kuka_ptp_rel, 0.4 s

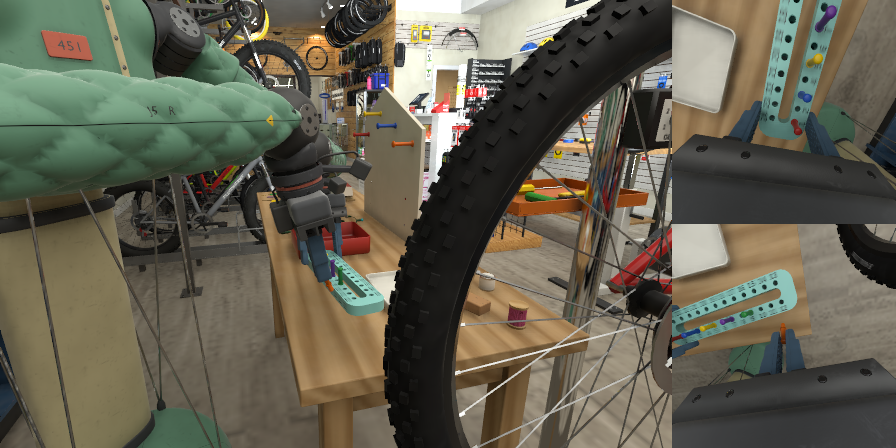R joints 67 38 -86 120 62 -80 40, 630 -29 151, 14 16 -98, 66 -75 -2, 7. L joints 32 49 -59 132 46 -87 26, 536 144 96, 19 -17 -97, -68 -73 0, 59. Torso joints 796. Camera 864 -453 362, -42 86 -28, 90 44 -1

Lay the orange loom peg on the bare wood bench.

R: PTP_REL {A1 -7.13, A2 6.48, A3 0.57, A4 3.77, A5 -14.25, A6 15.84, A7 -2.09}
R: GRIP(0.0)
L: PTP_REL {A1 0.03, A2 -0.05, A3 -0.01, A4 -0.08, A5 0.03, A6 0.00, A7 -0.04}
L: GRIP(49.1)
